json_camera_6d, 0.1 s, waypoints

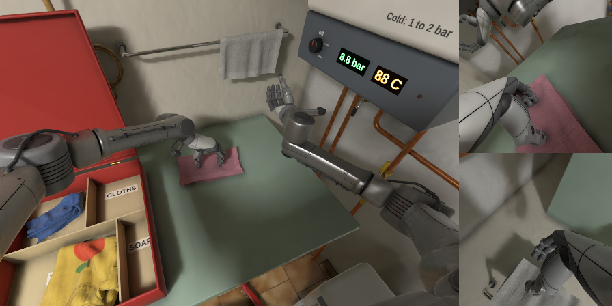R 180 -254 771, -15 -97 20, -9 21 97, 49, tips 13 18 134, 25 84 135, 7 83 135, -11 84 131. L -77 43 830, 2 69 73, -97 19 -15, 61, tips 12 -12 134, 25 -89 136, 6 -89 135, -11 -90 131. Base. Head -12 46. Camera 648, 0 -69 -72
{"right": {"position": [0.180, -0.254, 0.771], "rotation": [0.985, -0.125, 0.121, -0.093, 0.213, 0.973], "gripper": 0.049, "thumb": [0.013, 0.018, 0.134], "index": [0.025, 0.084, 0.135], "middle": [0.007, 0.083, 0.135], "ring": [-0.011, 0.084, 0.131]}, "left": {"position": [-0.077, 0.043, 0.830], "rotation": [0.243, 0.702, -0.670, -0.970, 0.193, -0.149], "gripper": 0.061, "thumb": [0.012, -0.012, 0.134], "index": [0.025, -0.089, 0.136], "middle": [0.006, -0.089, 0.135], "ring": [-0.011, -0.090, 0.131]}, "base": [0.000, 0.000, 0.000], "head": [-0.202, 0.801]}

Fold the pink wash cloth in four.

{"right": {"position": [0.180, -0.253, 0.772], "rotation": [0.985, -0.126, 0.120, -0.090, 0.221, 0.971], "gripper": 0.049, "thumb": [0.013, 0.018, 0.134], "index": [0.025, 0.083, 0.135], "middle": [0.007, 0.083, 0.135], "ring": [-0.011, 0.084, 0.131]}, "left": {"position": [-0.078, 0.047, 0.834], "rotation": [0.244, 0.699, -0.672, -0.970, 0.195, -0.149], "gripper": 0.054, "thumb": [0.013, -0.019, 0.134], "index": [0.025, -0.085, 0.135], "middle": [0.006, -0.086, 0.135], "ring": [-0.011, -0.085, 0.131]}, "base": [0.001, 0.000, 0.000], "head": [-0.195, 0.803]}
